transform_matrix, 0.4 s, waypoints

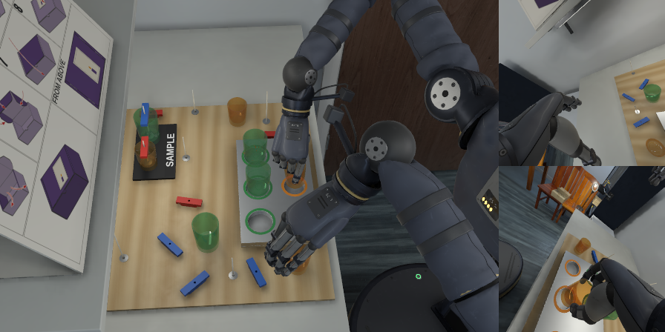R 349 -348 103, 0 0 -100, 58 82 0, 27, tips 14 17 124, 15 73 125, 6 45 62, -10 42 56, -22 42 51. L 504 -83 344, 0 0 -100, -100 0 0, 96, tips 15 12 123, 21 -106 124, 4 -106 125, -13 -107 122, -28 -104 102. Camera 771 259 1140, -26 -52 -81, -89 45 0
right matrix: -0.817 0.577 0.000 0.349 0.577 0.817 -0.004 -0.348 -0.002 -0.004 -1.000 0.103; gripper: 0.027; thumb: 0.014 0.017 0.124; index: 0.015 0.073 0.125; middle: 0.006 0.045 0.062; ring: -0.010 0.042 0.056; little: -0.022 0.042 0.051
left matrix: 0.001 -1.000 0.000 0.504 -1.000 -0.001 0.000 -0.083 0.000 0.000 -1.000 0.344; gripper: 0.096; thumb: 0.015 0.012 0.123; index: 0.021 -0.106 0.124; middle: 0.004 -0.106 0.125; ring: -0.013 -0.107 0.122; little: -0.028 -0.104 0.102

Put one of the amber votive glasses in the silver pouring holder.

right matrix: -0.815 0.577 0.058 0.345 0.576 0.817 -0.033 -0.347 -0.067 0.006 -0.998 0.077; gripper: 0.012; thumb: 0.015 0.029 0.122; index: 0.016 0.063 0.124; ring: -0.011 0.042 0.056; little: -0.021 0.041 0.051
